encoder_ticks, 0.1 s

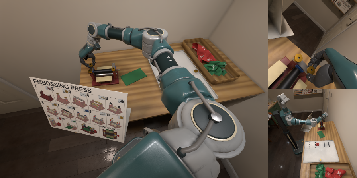R joints 83 32 -89 59 115 -60 -53, 672 -101 918, 0 -1 -100, 32 95 -1, 17, tips 14 31 124, 24 62 125, 6 64 125, -10 43 56, -22 41 51. Torso joints 679. Base. Head -36 58. Camera 110 -44 1386, 43 -31 -85, -59 -81 0
2994,2413,1041,2719,3353,1361,1442,17,14,31,124,24,62,125,6,64,125,-10,43,56,-22,41,51,679,0,0,2048,1634,2705

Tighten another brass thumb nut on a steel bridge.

3038,2470,954,2865,3220,1522,1803,2,17,55,115,22,49,121,6,51,120,-11,42,56,-21,41,51,678,0,0,2048,1634,2705
